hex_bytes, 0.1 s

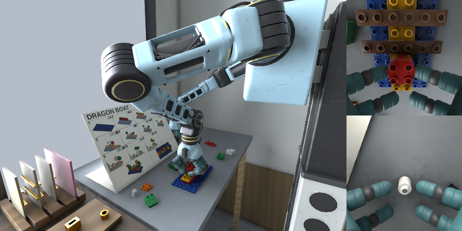R 8 420 976, 0 100 0, 5 0 100, 28, tips 19 -22 109, 19 22 109, -19 22 109, -19 -22 109. L 58 386 579, 0 100 0, 85 0 -52, 26, tips 19 17 109, 19 -24 110, -19 -14 105, -19 14 105. Base. Camera 421, 0 26 97, 100 0 0

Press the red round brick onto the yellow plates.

7FC7FC803800800800C0980080080080080080080080080080080080080080180D800800800E7C800800800800800800800800800800800800800800800
